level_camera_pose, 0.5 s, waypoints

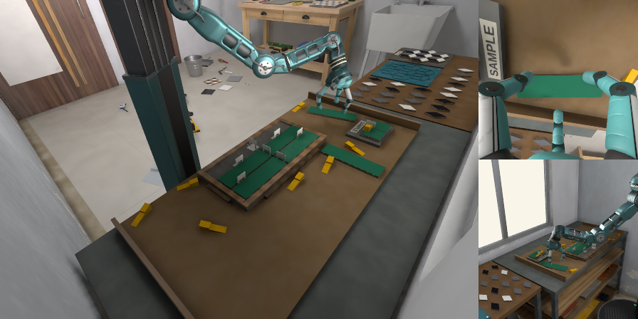R 363 501 924, 0 100 0, -50 0 87, 91, tips 0 -54 152, 46 27 152, -46 27 153. Base. Camera 563, -4 64 77, 100 7 0
R591625481500600500450500587091t500500500i500500500m500500500 B500500500

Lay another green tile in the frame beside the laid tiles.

R590635481500600500449500586092 B500500501
